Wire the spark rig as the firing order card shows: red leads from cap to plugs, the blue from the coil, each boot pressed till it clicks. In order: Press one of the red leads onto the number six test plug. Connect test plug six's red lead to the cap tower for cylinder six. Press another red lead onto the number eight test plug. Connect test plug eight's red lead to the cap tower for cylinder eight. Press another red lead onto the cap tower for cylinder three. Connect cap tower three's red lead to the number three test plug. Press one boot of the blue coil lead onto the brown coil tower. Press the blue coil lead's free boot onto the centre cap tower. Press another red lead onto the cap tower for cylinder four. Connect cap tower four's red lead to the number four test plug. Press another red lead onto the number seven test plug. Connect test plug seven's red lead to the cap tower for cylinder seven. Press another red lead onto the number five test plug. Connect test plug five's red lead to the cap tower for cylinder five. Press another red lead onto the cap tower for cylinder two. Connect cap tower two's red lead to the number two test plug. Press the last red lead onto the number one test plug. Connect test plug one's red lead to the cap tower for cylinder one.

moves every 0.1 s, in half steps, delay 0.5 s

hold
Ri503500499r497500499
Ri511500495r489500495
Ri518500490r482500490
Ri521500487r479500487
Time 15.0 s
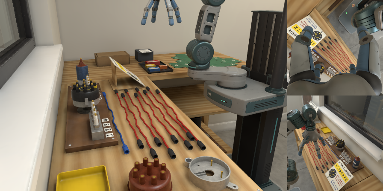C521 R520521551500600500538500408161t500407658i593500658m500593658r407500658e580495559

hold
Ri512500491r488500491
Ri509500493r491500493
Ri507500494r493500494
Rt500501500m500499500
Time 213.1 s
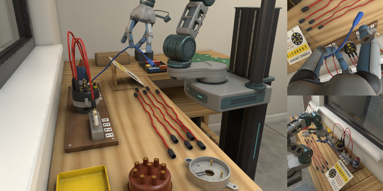C521 R490540507469594486423467446003t500490659i597500656m500513659r403500656e567495555

R516470497503506512500
R516470497504506513500
R516466497507506514500
R516460497507506514500
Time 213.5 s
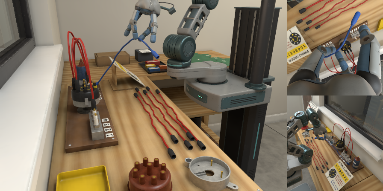C521 R494532506465591480425460447003t500490659i597500656m500513659r403500656e572499555

R507444488506504517500
R494430478502502519500
R465436468494510510500
R434452459483522497500
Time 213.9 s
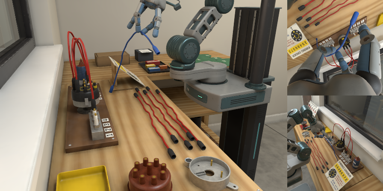C521 R497525505456588482427454449003t500490659i597500656m500513659r403500656e584503539

R414464455475530490500
R412474455475532490500
R429496472482524495500
R448520489491512500500
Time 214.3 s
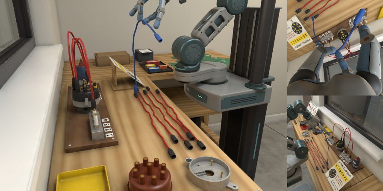C521 R498513503445583488432447449003t500490659i597500656m500513659r403500656e591502523

R477542489495502504500
R500554476498498505500
R516552450501498502500
R519542429501500497500
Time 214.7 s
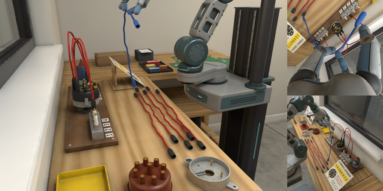C521 R483505494447584486421445471003t500490659i597500656m500513659r403500656e576490518

R522538421502502490500
R522536421503504488500
R521538423503502488500
R519542424506498488500
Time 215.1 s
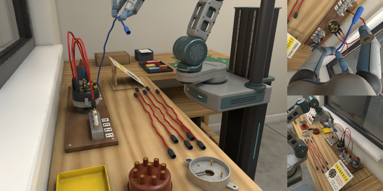C521 R476512490446583485421444478003t500490659i597500656m500513659r403500656e573489520

R517548430506496488500
R518554431505496487500
R518558436502498486500
R515562438502500486500
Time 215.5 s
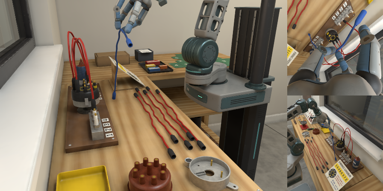C521 R480520476449585486418448478003t500490659i597500656m500513659r403500656e574486512

R515562439502500486500
R514564440504502485500
R513568447503502483500
R512572450503500483500
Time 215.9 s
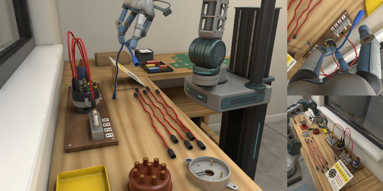C521 R485531459459590489413457475003t500490659i597500656m500513659r403500656e569484504

R511574457505500482500
R508576461504500480500
R506578462502500481500
R506578466502500481500
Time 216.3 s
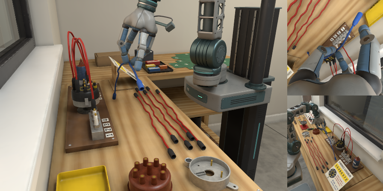C521 R488545446469595492409468475003t500490659i597500656m500513659r403500656e562483497

R506576471503500483500
R504572476504498485500
R502566481504498489500
R502562486503500492500
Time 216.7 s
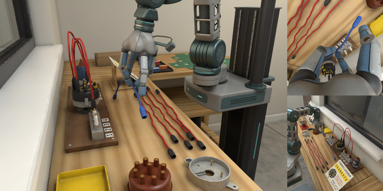C521 R491561436482598496405481474003t500490659i597500656m500513659r403500656e553485488

R504558489
R503556492500500496500
R503554492498500496500
R501552493
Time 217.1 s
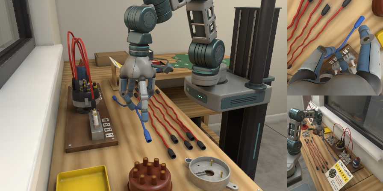C521 R492578429494600499404494474003t500490659i597500656m500513659r403500656e543489479

R502544495
R502532495i501500500m500482491
R501518497t500507495i505500498m500488493r494500497
R501514497502500499500t500496497i516500491m500500496r483500490
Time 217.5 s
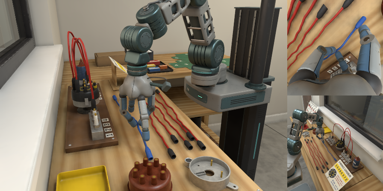C521 R493589427498600501404499474003t500490659i597500656m500513659r403500656e538493473

Rt500488498i518500489m500509498r481500488
Rt500487499i522500485m500512499r481500487
Ri516500487r487500490
Rt500494501m500508501
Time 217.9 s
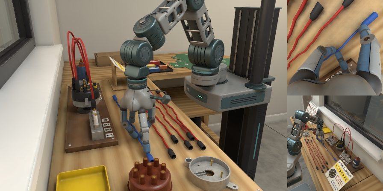C521 R493599425500600499403500474003t500490659i597500656m500513659r403500656e535496470

Rt500496501i504500497m500506501
hold
R501490502t500501500i499500501m500499500
R500480500t500505498i497500503m500492497r503500503
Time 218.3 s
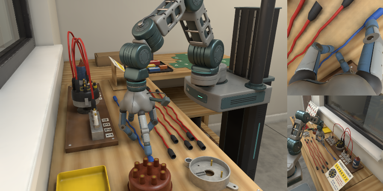C521 R493601425501600499403500474018t500481657i615500645m500518656r384500644e534496470

R500482500t500508497i494500506m500487495r507500506
Ri493500506
Rt500497502i502500498m500505503r497500497
hold
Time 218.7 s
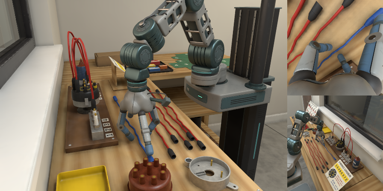C521 R493601425500600500404500474030t500475657i625500638m500524657r376500638e534497470

R497500504t500500502m500504504
R492496521500498500500t500501500m500499500r499500499
R486492544500496500500t500503500i501500499m500498500r499500499
R480490560501496502500t500502499m500497499r500500501
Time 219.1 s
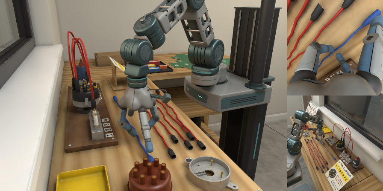C521 R494598425500600500404500474013t500482655i619500642m500514653r381500643e535496470

R477490568501496502500t500501500m500499500r499500499
R475490574500496500500t500502499i499500501m500497499r501500501
R474488579500496500500t500500501i501500500m500501501r500500499
R472486580502496499500t500501500i499500501m500497499r501500501
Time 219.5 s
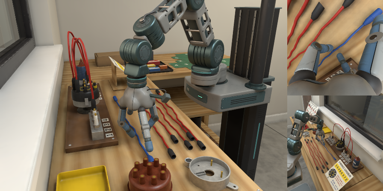C521 R493598427500600500404500473021t500480657i623500639m500520657r377500638e535495471

R474488579503496501500t500504498i495500504m500493497r505500504
R474488579t500500501i500500499m500501501r499500500
R474488579502498499500t500498501i502500498
R472488580502498499500
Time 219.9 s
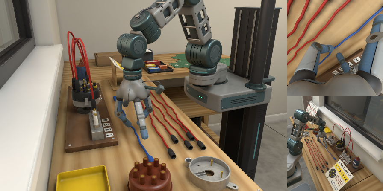C521 R488596441499600500405499470017t500482657i624500638m500518657r376500638e535491480

R472488580i501500499
R474486579m500501500
R474488579503498501500e499496529
R474488581e498498528
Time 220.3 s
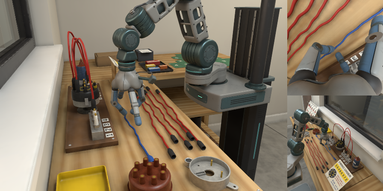C521 R483593458498600501405499468011t500484656i621500641m500514655r379500640e534488489

R474488579
R472488580
R474488579502500499500
R475488572
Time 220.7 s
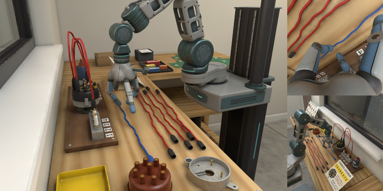C521 R477590475499600501406499467018t500481657i624500638m500518658r376500638e533486498

R478490566
R479492559
R482492551
R490496531
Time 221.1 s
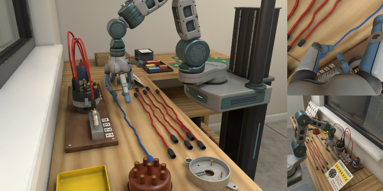C521 R471588492498600502406499466018t500481657i623500638m500518657r376500638e532485505

R497498512
hold
hold
R500514496
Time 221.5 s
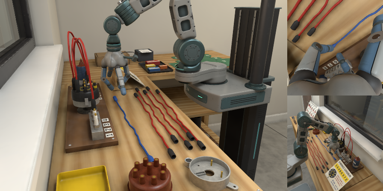C521 R466586507499600503406500466018t500481657i623500638m500518657r376500638e530485511

R501526493502502499500
R500538491
R502542490
R501542493501502502500
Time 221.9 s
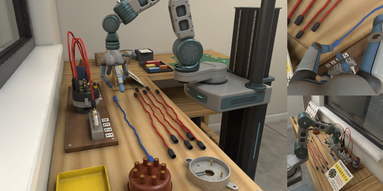C521 R465585511499600503406500466018t500481657i623500638m500518657r376500638e529485512

R499538494
R501532497500500500500
R502528499
R501520502
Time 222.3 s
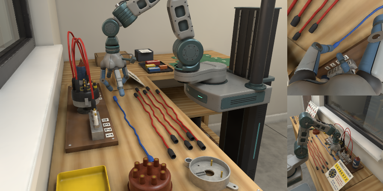C521 R465590510499600504406500466018t500481657i624500638m500518657r376500638e526486511

R500514500
hold
R500506500
Rt500504500m500496500
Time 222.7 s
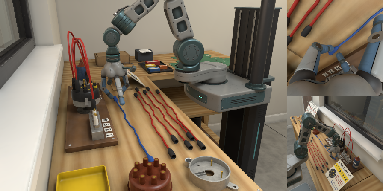C521 R465598508499600504406500467018t500481657i624500638m500518657r376500638e522488510

hold
Rt500505500
Rt500501500m500499500
Rt500505497i500500501m500492496r501500501
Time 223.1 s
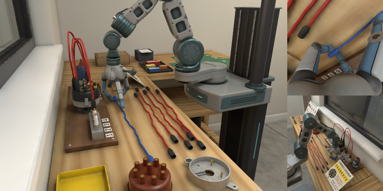C521 R465601508499600504406500467018t500481657i624500638m500518657r376500638e520488510

Rt500509494i497500503m500484491r505500504
Rt500512493i493500506m500480488r507500506
Rm500481489r507500506
Ri493500505r507500505
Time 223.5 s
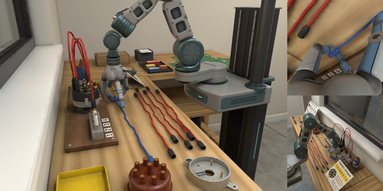C521 R465601508499600504406500467013t500485658i624500638m500516657r376500638e520488510

Ri493500505r507500505
Ri493500505r507500505
R504502498i493500505r507500505
R510492484i493500505r507500505
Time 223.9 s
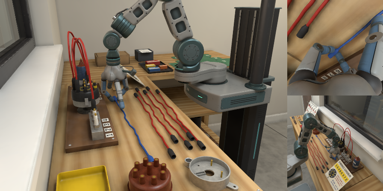C521 R465601508498600504406500467009t500486656i620500642m500514656r381500642e520488510

R517478465i493500505r507500504
R524462449i493500504r504500502
R528454442i493500504
R528444458500504500500r503500501
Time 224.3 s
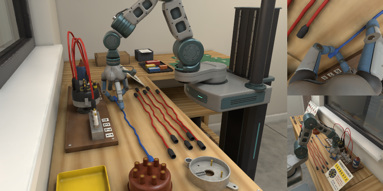C521 R465601508498600504406500467009t500486656i612500647m500514656r389500649e520488510

R525436483499512503500i495500503r504500502
R521432534496530506500r505500502
R515432577491546509500
R512434599484552512500
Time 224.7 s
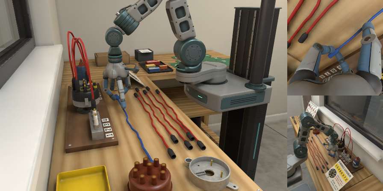C521 R469596500499600504406500467009t500486656i604500652m500514656r397500653e525487508

R513436600481550516500
R513440591480548518500e564506500
R511448579482548518500
R508462558487546515500
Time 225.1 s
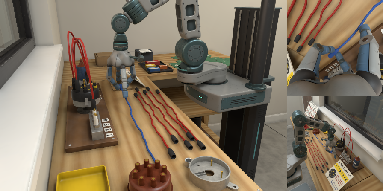C521 R474582501495600502402496482009t500486656i599500656m500514656r401500655e538484508

R504474540492544511500
R503480530494538510500
R504482527495528509500
R504480531497510508500
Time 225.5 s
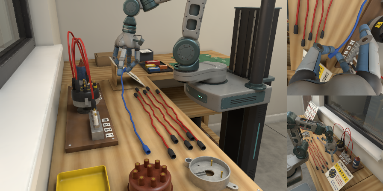C521 R476568521482598492403483520009t500486656i598500656m500514656r402500655e554484512

R505478533497492508500
R504478536497484508500
R504478536495486507500
R502476537490488507500
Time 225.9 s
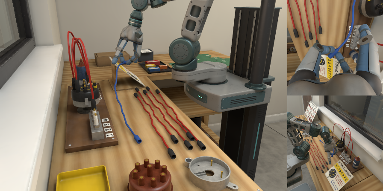C521 R477563530471595493416478549009t500486656i598500656m500514656r402500655e560486508

R504474540488492508500
R505472547485498510500
R507472548478502510500
R506474546476506509500
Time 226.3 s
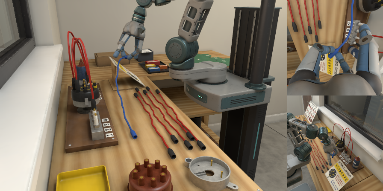C521 R478558536465593490415473545009t500486656i598500656m500514656r402500655e559488506

R503474543475510508500i501500499
R502476537475512508500e490498576
R499482529478510506500e526508578
R501488521482508504500i498500501e552512573
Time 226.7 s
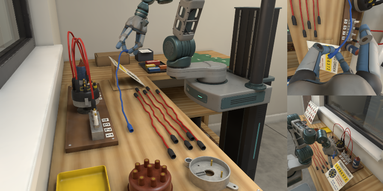C521 R479552545460589480415472545009t500486656i598500656m500514656r402500655e550487510

R502490513487506504500e542506555
R501490511487506504500e520500542
R498490514487506504500e512496539
R497490517487506504500e514496540
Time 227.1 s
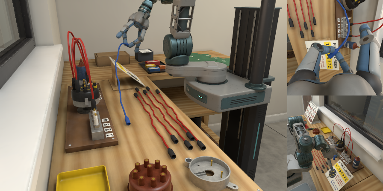C521 R479547553453583469420475555009t500486656i599500655m500514656r402500655e543486523

R499490516487506504500e516496539
R494488516482508504500e513494547
R477478522466510507500e509486584
R457470527450510511500e500480622
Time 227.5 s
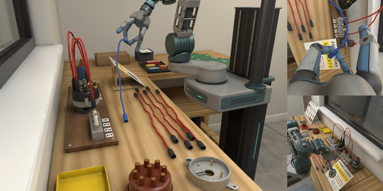C521 R479544556449578463424480561009t500486656i597500656m500514656r402500655e551487535

R436470524444506509500e479484641
R423476510451496508500e457496638
R413478499472484507500e439510613
R412480496495476504500e430520589
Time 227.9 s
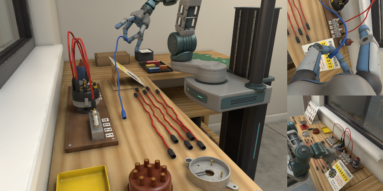C521 R478542559445571456428485568009t500486656i597500656m500514656r402500655e554486544

R408490489512474506500e426526562
R408502480514478507500e425530542
R419516474510488506500e439526520
R433528472e453518503
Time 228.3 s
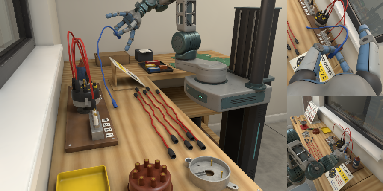C521 R464535562442549435428507569009t500486656i597500656m500514656r402500655e550483571

R441536470
R443540469
R445544469
R447544468
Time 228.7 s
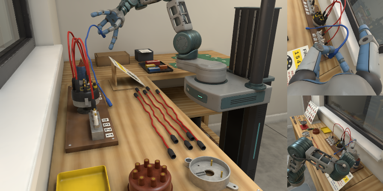C521 R446534560452552429417501556009t500486656i597500656m500514656r402500655e534489586

R450542469
R453538471
R461532479
R473524484
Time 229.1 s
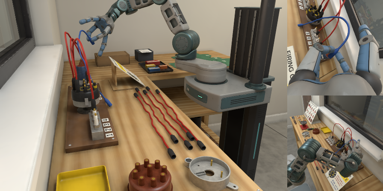C521 R433542554452552429417500556009t500486656i597500656m500514656r402500655e523492586

R485512492
hold
hold
hold
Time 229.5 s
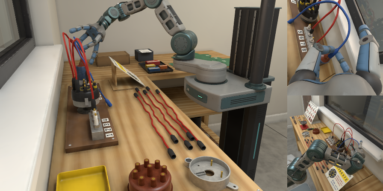C521 R423551547452552429417499556009t500486656i597500656m500514656r402500655e514497584

R501506502
R502514504500502500500
R502518504
R501516502
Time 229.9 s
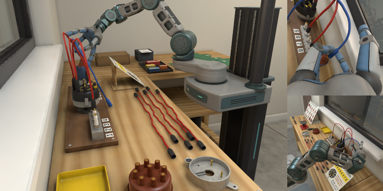C521 R420553546452552429417499556009t500486656i597500656m500514656r402500655e510499583

R502514499
R501512502
R501512502
R501514502505500496500
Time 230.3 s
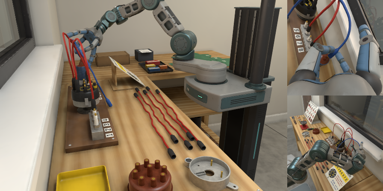C521 R420555546451552430418499557009t500486656i597500656m500514656r402500655e510499583

R498512501519500484500
R496504497536500474500
R495500494548500466500
R495500494553502462500
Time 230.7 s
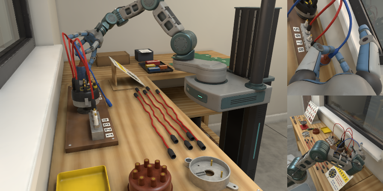C521 R420557546451551430418499557009t500486656i597500656m500514656r402500655e510499584

R496500495545502470500
R496500497530502479500
R501502502502500499500
R504504509473500517500
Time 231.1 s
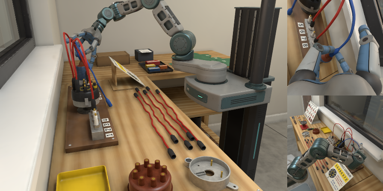C521 R420558546458568440417499556009t500486656i597500656m500514656r402500655e510497580

R512504516449500533500
R513506518439500540500
R510504515448500536500
R508506512463502524500
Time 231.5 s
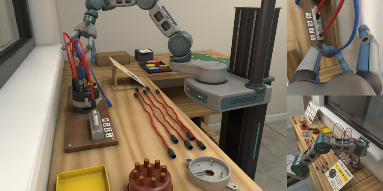C521 R420558546472587460417500556009t500486656i597500656m500514656r402500655e504498570

R504510505479502512500
R502512504
hold
R500506500
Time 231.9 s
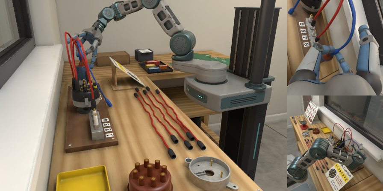C521 R421558548455560434417500556009t500486656i597500656m500514656r402500655e510497580

hold
hold
hold
hold
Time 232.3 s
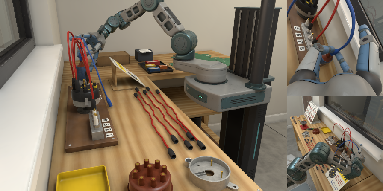C521 R422559549450547428418499557009t500486656i597500656m500514656r402500655e510500586

hold
hold
hold
hold
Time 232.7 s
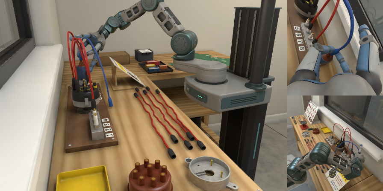C521 R422559549449547428418499557009t500486656i597500656m500514656r402500655e510500586

hold
R499506498
R499510498t500514492m500477486
R499514498m500476485
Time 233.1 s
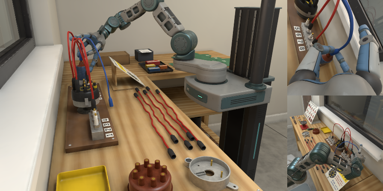C521 R422559549449547428418499557009t500486656i597500656m500514656r402500655e510500586

R499512498
Rt500514492
hold
hold
R501502497504516494500t500507496m500487493e526478485
